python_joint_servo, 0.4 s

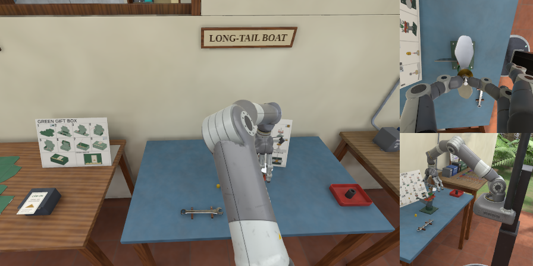R joints -19 52 -51 86 18 79 119, 646 -141 230, -7 0 -100, -100 3 7, 9, tips 0 -20 158, 30 95 176, 0 13 161, -30 95 176. Torso joints 807. Base. Camera 26 154 928, 78 -2 -63, -3 -100 0
arm.servo_j([-0.338, 0.900, -0.894, 1.495, 0.309, 1.379, 2.086])
arm.gripper.move(0.009)
arm.move_thumb(0.000, -0.020, 0.158)
arm.move_index(0.030, 0.095, 0.176)
arm.move_middle(0.000, 0.013, 0.161)
arm.move_ring(-0.030, 0.095, 0.176)
torso.move(0.807)
base.move(0.000, 0.000, 0.000)

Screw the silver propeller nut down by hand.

arm.servo_j([-0.334, 0.891, -0.876, 1.499, 0.296, 1.361, 2.026])
arm.gripper.move(0.013)
arm.move_thumb(0.000, -0.023, 0.158)
arm.move_index(0.030, 0.096, 0.176)
arm.move_middle(0.000, 0.016, 0.161)
arm.move_ring(-0.030, 0.095, 0.177)
